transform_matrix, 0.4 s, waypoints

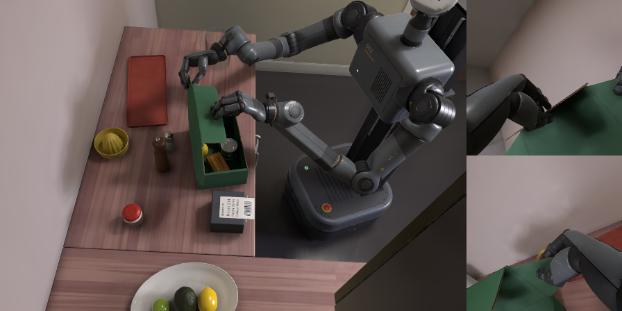R 729 -141 195, 52 78 -35, 83 -55 0, 0, tips 16 35 123, 24 50 122, 6 53 125, -14 60 121. L 686 25 234, 92 -16 -37, -36 6 -93, 6, tips 17 -35 124, 24 -57 126, 6 -57 125, -13 -55 122. Base. Camera 925 726 1135, -22 -50 -84, -95 32 5
right matrix: 0.191 0.835 0.516 0.729 0.297 -0.551 0.780 -0.141 0.936 0.004 -0.353 0.195; gripper: 0.000; thumb: 0.016 0.035 0.123; index: 0.024 0.050 0.122; middle: 0.006 0.053 0.125; ring: -0.014 0.060 0.121
left matrix: -0.171 -0.364 0.916 0.686 -0.985 0.060 -0.160 0.025 0.003 -0.930 -0.369 0.234; gripper: 0.006; thumb: 0.017 -0.035 0.124; index: 0.024 -0.057 0.126; middle: 0.006 -0.057 0.125; ring: -0.013 -0.055 0.122
base: 0.000 0.000 0.000

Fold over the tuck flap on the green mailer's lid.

right matrix: 0.197 0.832 0.518 0.731 0.295 -0.554 0.778 -0.142 0.935 0.000 -0.354 0.195; thumb: 0.019 0.048 0.119; index: 0.024 0.049 0.122; middle: 0.006 0.047 0.122; ring: -0.014 0.055 0.120
left matrix: -0.170 -0.381 0.909 0.690 -0.985 0.063 -0.158 0.024 0.003 -0.923 -0.386 0.204; gripper: 0.033; thumb: 0.017 -0.019 0.124; index: 0.026 -0.071 0.124; middle: 0.006 -0.073 0.124; ring: -0.015 -0.074 0.121
